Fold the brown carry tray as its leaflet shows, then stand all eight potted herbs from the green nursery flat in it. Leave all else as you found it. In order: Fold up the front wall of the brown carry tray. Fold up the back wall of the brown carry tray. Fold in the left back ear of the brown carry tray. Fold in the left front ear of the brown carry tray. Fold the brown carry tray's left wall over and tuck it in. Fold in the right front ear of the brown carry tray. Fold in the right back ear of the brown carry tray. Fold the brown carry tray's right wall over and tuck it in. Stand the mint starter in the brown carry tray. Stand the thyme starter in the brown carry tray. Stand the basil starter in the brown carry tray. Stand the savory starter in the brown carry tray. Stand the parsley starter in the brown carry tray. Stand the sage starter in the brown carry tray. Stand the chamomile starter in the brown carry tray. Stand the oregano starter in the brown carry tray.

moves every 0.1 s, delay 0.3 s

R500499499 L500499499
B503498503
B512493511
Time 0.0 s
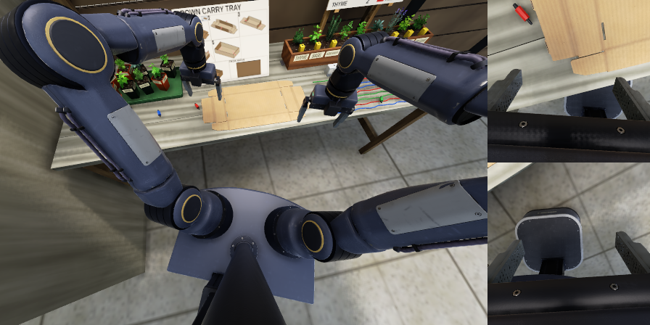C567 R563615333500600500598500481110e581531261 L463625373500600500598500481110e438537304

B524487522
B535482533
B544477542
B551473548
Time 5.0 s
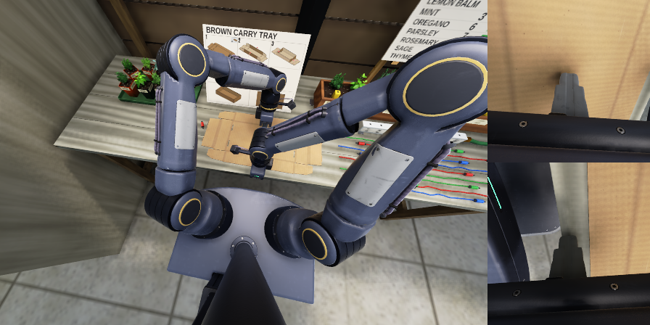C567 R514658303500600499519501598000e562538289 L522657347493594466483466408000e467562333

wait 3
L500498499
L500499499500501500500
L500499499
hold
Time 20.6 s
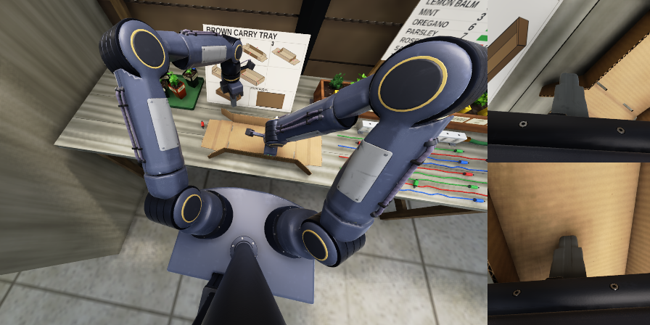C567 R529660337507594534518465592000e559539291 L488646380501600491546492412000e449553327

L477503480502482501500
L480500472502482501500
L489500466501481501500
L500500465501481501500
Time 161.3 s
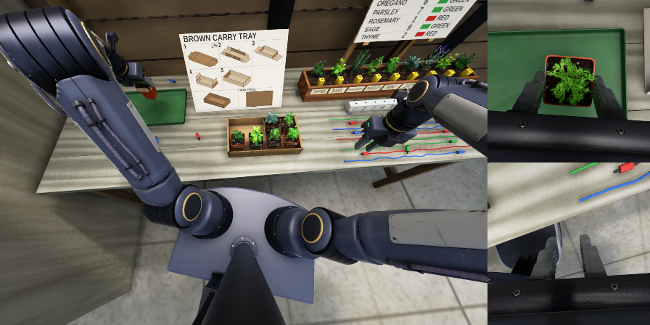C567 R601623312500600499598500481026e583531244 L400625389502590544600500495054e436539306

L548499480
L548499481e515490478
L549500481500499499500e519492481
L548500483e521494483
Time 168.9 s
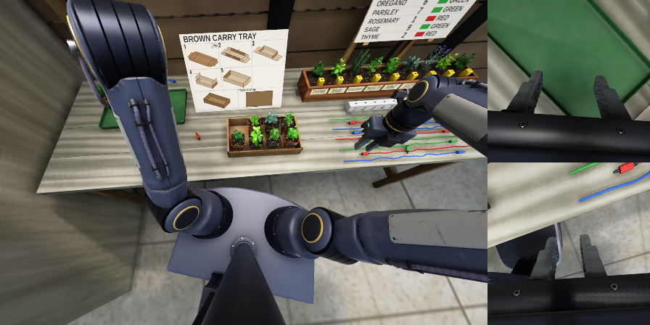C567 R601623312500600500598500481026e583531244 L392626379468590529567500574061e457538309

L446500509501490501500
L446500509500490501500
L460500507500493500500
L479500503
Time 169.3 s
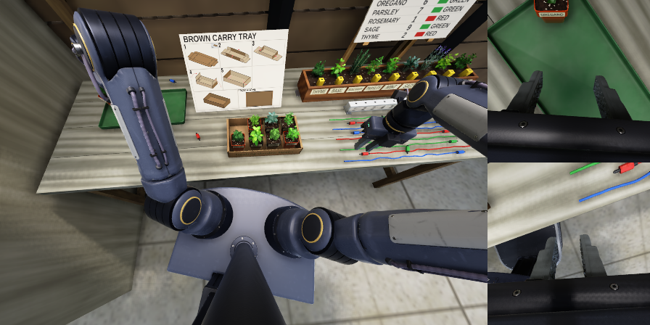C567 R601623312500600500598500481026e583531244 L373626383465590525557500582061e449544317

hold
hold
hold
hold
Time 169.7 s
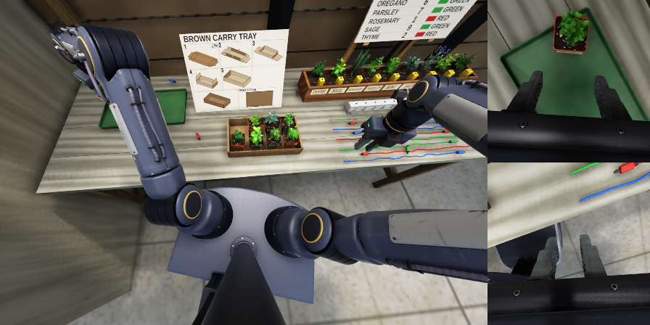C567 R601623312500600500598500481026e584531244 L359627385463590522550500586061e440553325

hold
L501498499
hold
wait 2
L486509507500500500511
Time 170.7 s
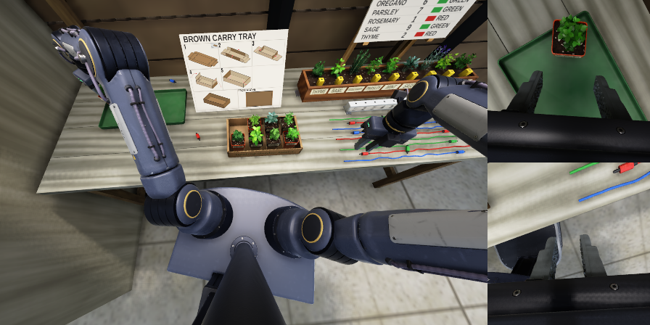C567 R601623312500600500598500481026e583531244 L355629388462590522550500586061e438555326

L486523508e488525509
L492517505e494518507
L495512503
L497505501
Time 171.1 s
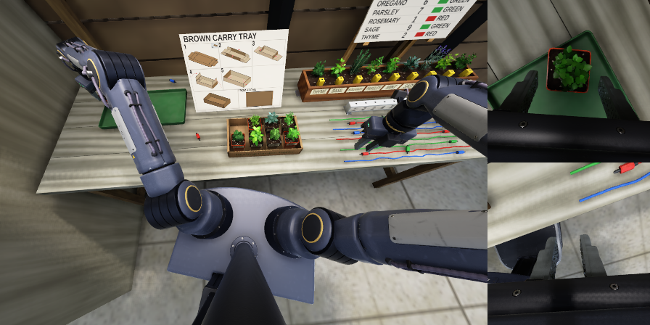C567 R601623312500600500598500481026e584531244 L345640394463590521550500586072e427569333

hold
L500499499
hold
L500499499501500500460
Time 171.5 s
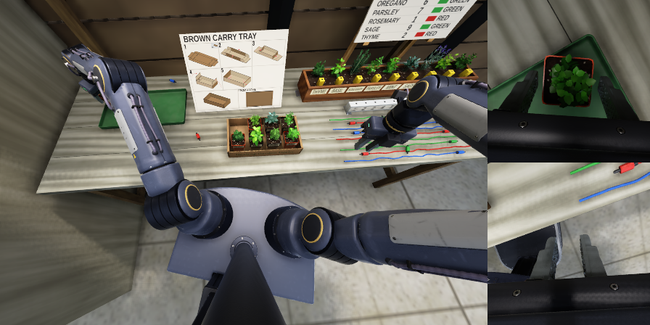C567 R601623312500600500598500481026e584531244 L343645395462590522550500586072e425574335

L501499499501500500460
L501499499500500500460
hold
L500499499500500500460
L500499499500500500460
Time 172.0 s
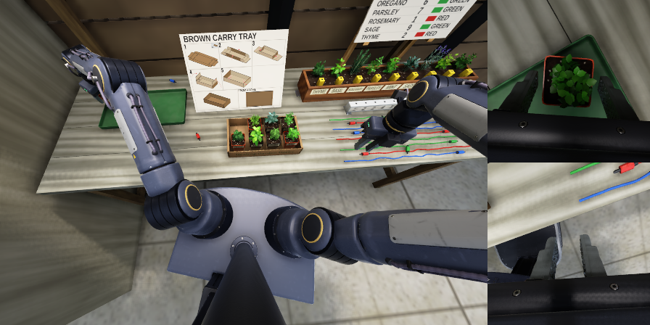C567 R601623312500600500598500481026e584531244 L343645395462590522550499586072e425574335

L500499499500500500490
L500499499500500500490
L500499498500500500490
hold
L501498499
L501492499
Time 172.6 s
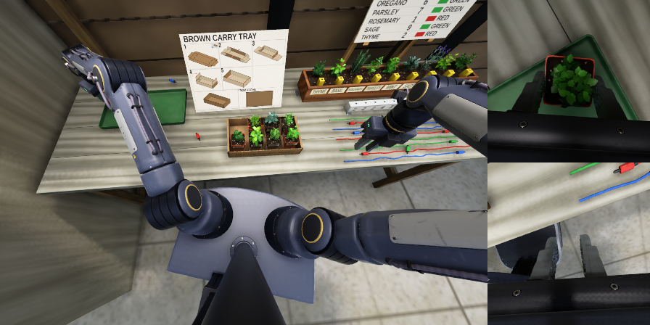C567 R601623312500600500598500481026e583531244 L343645395463590522551500586054e424574335

L501483499
L502466499
L506453498501501501500
L521458494500504500500
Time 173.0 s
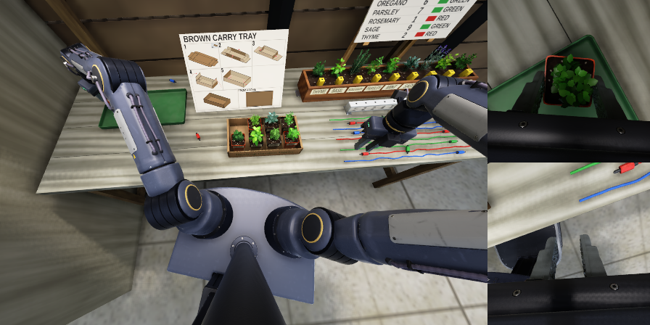C567 R601623312500600499598500481026e584531244 L343643395463590522550500586054e425574334

L536472489500507500500
L547486487500509500500
L553494485500509500500e537463479
L553500484499509500500e534469479
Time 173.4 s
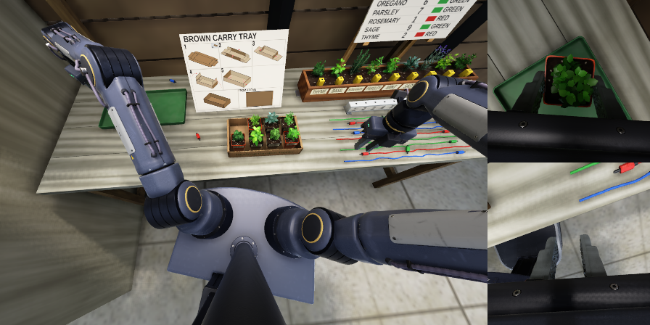C567 R601623312500600500598500481026e584531244 L348628394463590524554500584054e428565330

L552500484499510500500e529472476
L553500485500510500500
L553499485500510500500
L552499485500510499500
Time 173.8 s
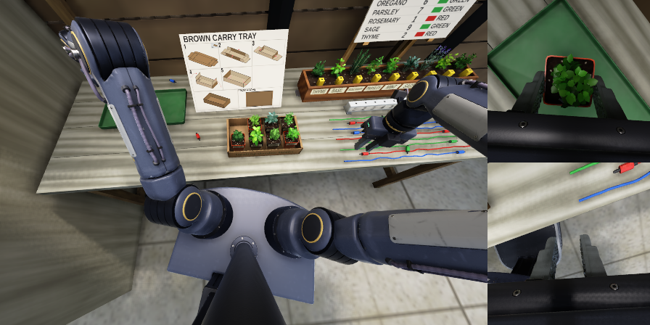C567 R601623312500600499598500481026e583531244 L370626387466590529565500576054e442549321

L552500485499509499500
L552500485499509500500
L553500485500510500500
L553499484500510500500e519488472
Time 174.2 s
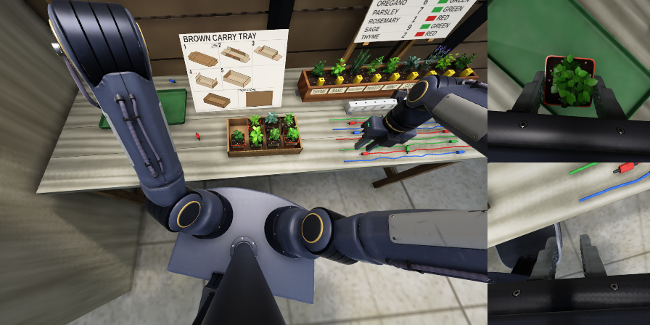C567 R601623312500600499598500481026e583531244 L392626381471590534576500565054e452538309

L553500484500510500500e521491474
L553500485500510500500
L552500485500510500500
L553500484500510499500
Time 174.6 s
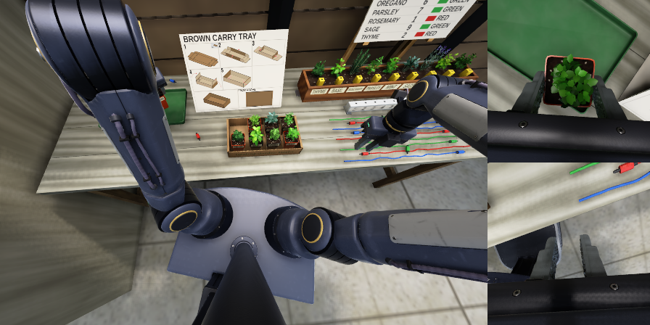C567 R601623312500600499598500481026e583531244 L418626374477590538585500552054e462531294

L551499485500509500500
L551499485499509500500
L554500485499510500500
L552500485500510499500
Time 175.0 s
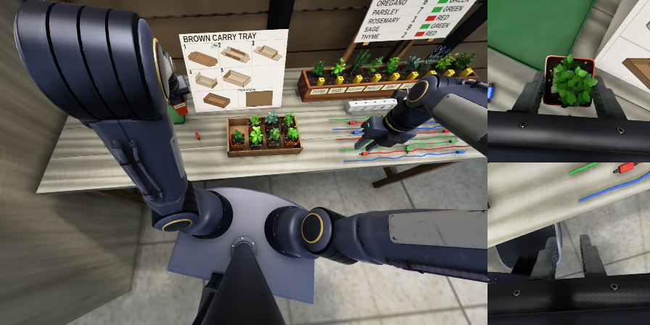C567 R601623312500600499598500481026e583531244 L437626369482590541591500541054e467529285

L552500484500510499500
L553500484500510500500
L552500485500510500500
L552500485500510499500
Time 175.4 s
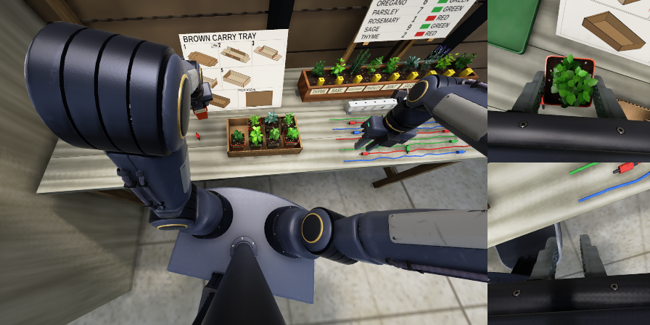C567 R601623312500600499598500481026e583531244 L460626362488590542596500528054e475528275

L550500485500510499500
L543499486500509500500e513505485
L534499489500507500500
L519499494
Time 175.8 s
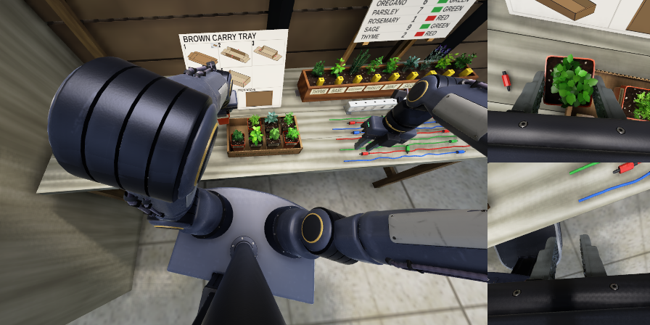C567 R601623312500600499598500481026e583531244 L485626355495590544599500512054e482530265

L505500498
hold
hold
hold
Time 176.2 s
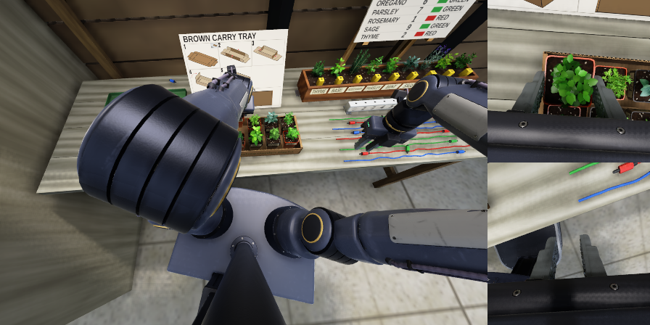C567 R601623312500600500598500481026e583531244 L494626352497590544600500506054e486531261

L499499499
L498499499
hold
L498499499
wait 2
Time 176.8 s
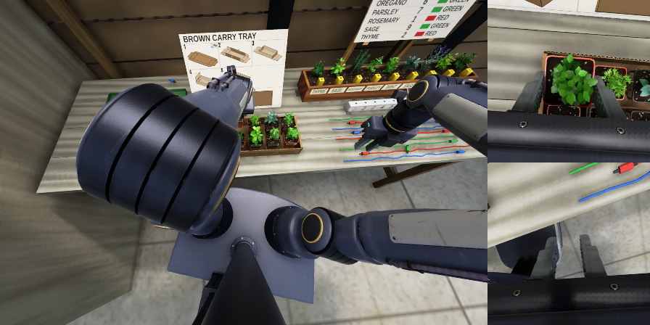C567 R601623312500600500598500481026e583531244 L494627352497590544600500506054e485531261

L499516499
L499533499
L499539499
L499535499
L499524499
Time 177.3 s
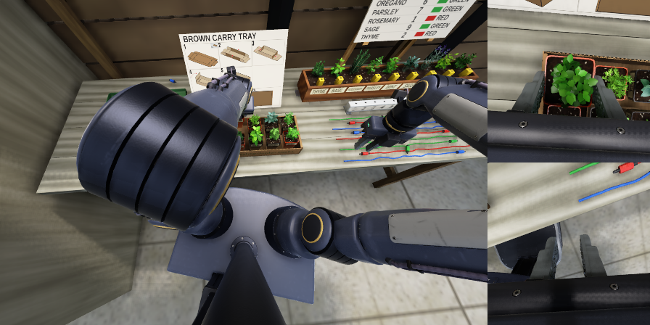C567 R601623312500600500598500481026e583531244 L494631352497590544600500506054e488532266

L499515499
hold
L499501499
L499500499
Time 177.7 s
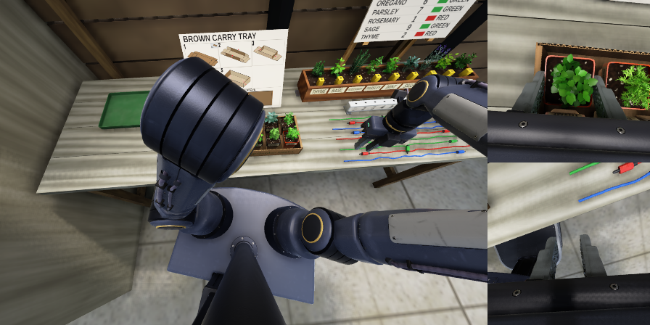C567 R601623312500600500598500481026e583531244 L494644352497590544600500506054e491534273

hold
L499500499500500500510
L499500499500500500507
hold
hold
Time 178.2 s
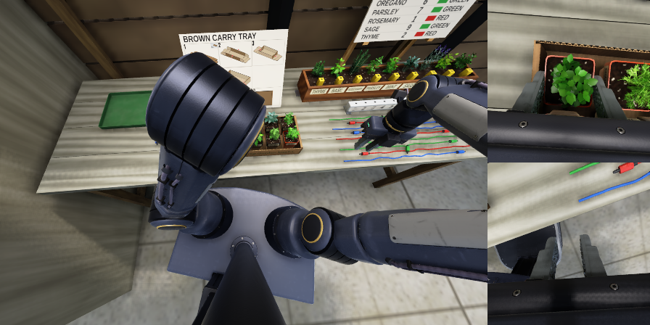C567 R601623312500600500598500481026e583531244 L494645352498590544600500506054e491534274

hold
hold
L499498499
L499494499
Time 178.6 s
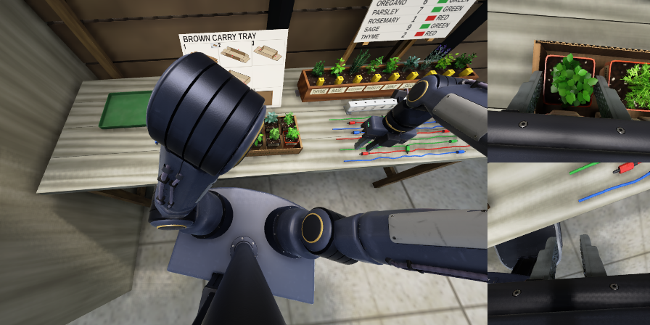C567 R601623312500600500598500481026e583531244 L494645352497590544600500506061e492534274

L499486499
L499473500
L500461499
L502453495
L504451488499500500500
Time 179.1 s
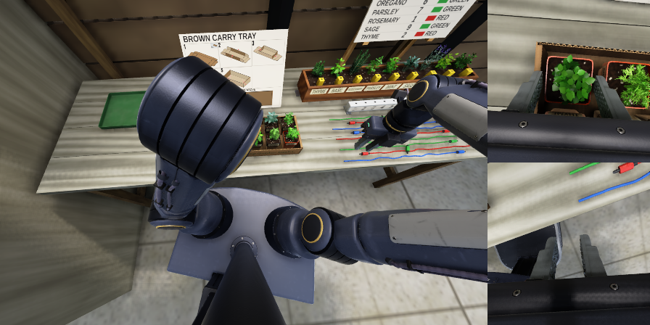C567 R601623312500600500598500481026e583531244 L494639352498590544600500506061e489533269

L510459475496500500500e487499461
L516469462495500500500e490502459
L520477453494500500500e490504459
L521482451494500500500
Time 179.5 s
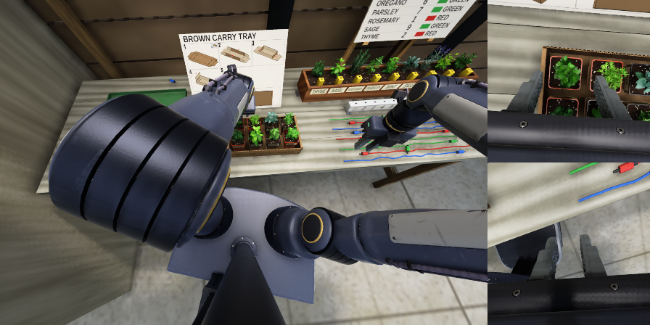C567 R601623312500600499598500481026e583531244 L495622349498590543600500505061e484531259

L522484450494500500500
L522484449493500500500
L522483449493500500500
L521484452493500500500
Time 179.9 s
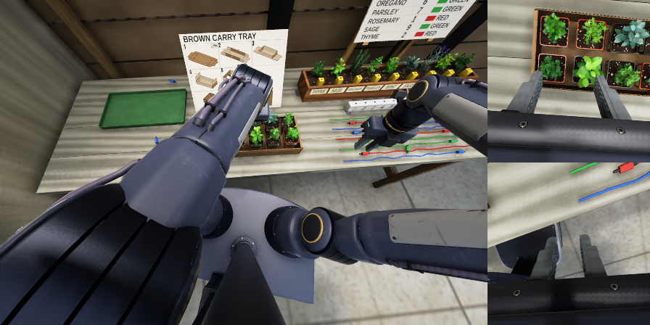C567 R601623312500600499598500481026e583531244 L504612330498594535600500505061e479532242

L513491470
L504497489
hold
hold
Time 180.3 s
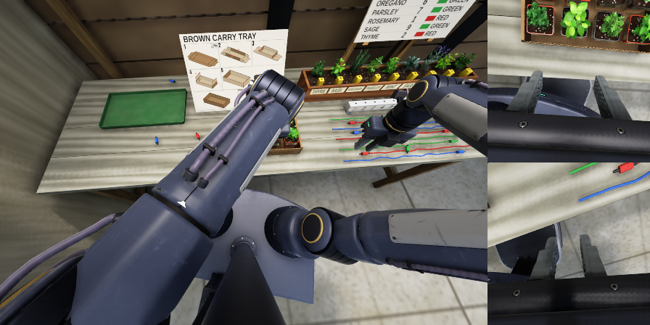C567 R601623313500600500598500481026e583531245 L513605309498596527600500505061e472535229

hold
hold
hold
hold
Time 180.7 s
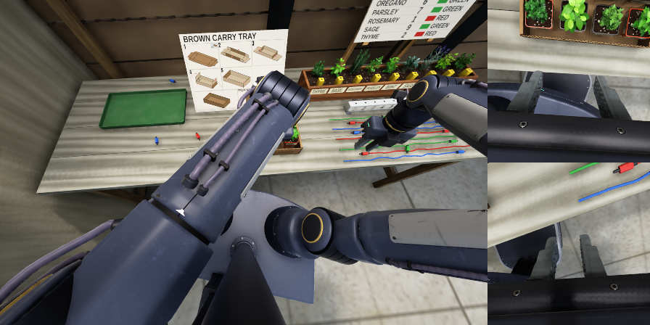C567 R601623312500600500598500481026e583531244 L513605309498596526600500505061e472535229

hold
hold
hold
hold
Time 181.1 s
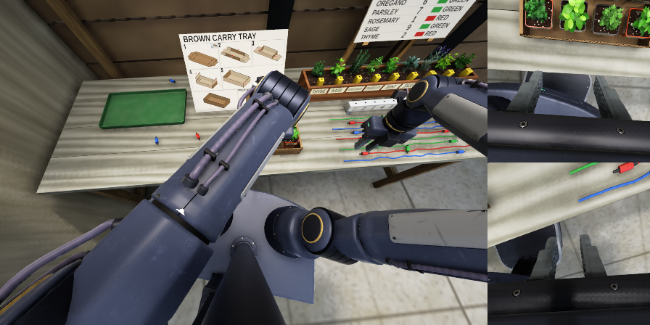C567 R601623312500600500598500481026e583531244 L513606309498597526600500505061e472535229

hold
hold
hold
hold
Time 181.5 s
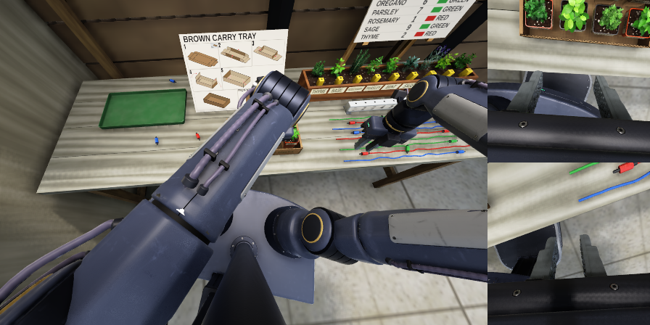C567 R601623312500600500598500481026e583531244 L513606309498597526600500505061e472535229

done
